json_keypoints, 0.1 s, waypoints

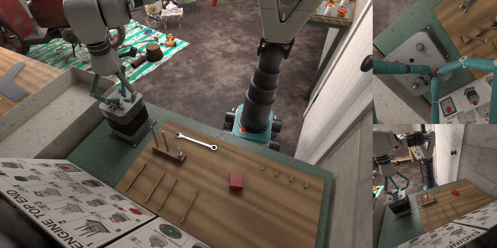R 519 -464 176, 0 1 -100, 97 25 0, 17, tips 0 -15 167, 13 7 167, -13 8 167. Base. Camera 905 -74 662, -57 -25 -78, -32 94 -7
{"arm": {"points": [519.2, -464.8, 295.7, 501.0, -468.7, 175.7, 537.0, -459.3, 175.7], "thumb": [0.0, -15.2, 167.4], "index": [13.1, 7.0, 167.0], "middle": [-12.7, 7.9, 167.0]}, "base": [0.0, 0.0, 0.000]}

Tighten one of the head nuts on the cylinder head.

{"arm": {"points": [534.5, -467.1, 267.4, 517.5, -473.1, 147.3, 552.8, -460.8, 147.5], "thumb": [0.0, -14.5, 166.9], "index": [13.3, 7.2, 167.2], "middle": [-12.9, 8.0, 167.2]}, "base": [-0.2, -0.2, 0.000]}
